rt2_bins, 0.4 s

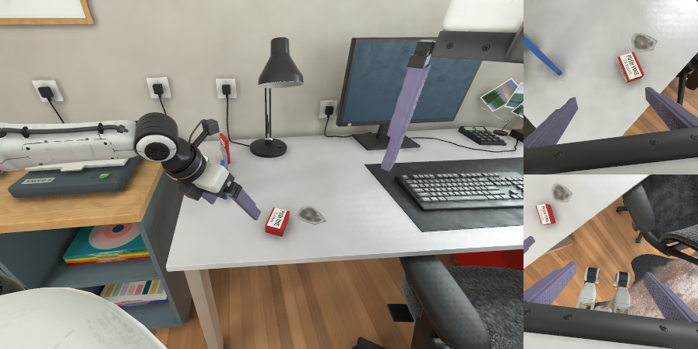R 440 16 347, 0 0 -100, 0 -100 0, 128. L 432 378 114, 50 -7 -86, 9 -99 13, 128. Camera 140 55 494, 65 51 -56, 62 -78 0

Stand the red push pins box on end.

0 128 128 128 128 128 128 0 170 78 114 146 130 162 0
